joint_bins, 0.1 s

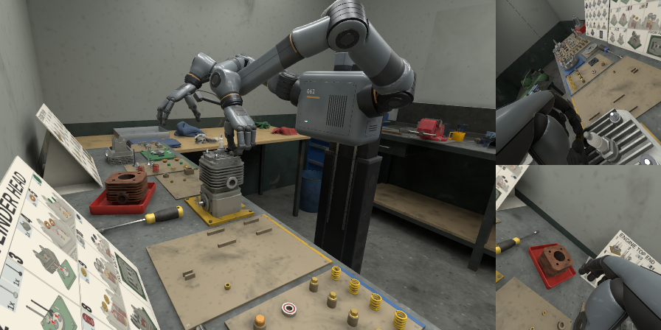R joints 91 109 -89 133 74 -57 57, 526 -329 232, -2 0 -100, 99 -10 -2, 96, tips 17 -21 118, 30 113 120, 6 114 121, -19 114 117. L joints 121 24 -106 93 115 -97 165, 514 -10 180, -1 -1 -100, -9 -100 1, 0, tips 17 -33 107, 25 -55 109, 6 -43 75, -13 -41 67. Torso joints 668. Base. Camera 977 583 379, -62 -73 -29, -77 64 4

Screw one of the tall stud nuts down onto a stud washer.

128 128 128 128 128 128 128 255 128 128 128 128 128 128 128 128 128 128 128 128 128 129 128 129 127 128 127 1 128 126 127 128 129 128 128 128 128 128 128 128 128 128 128 128
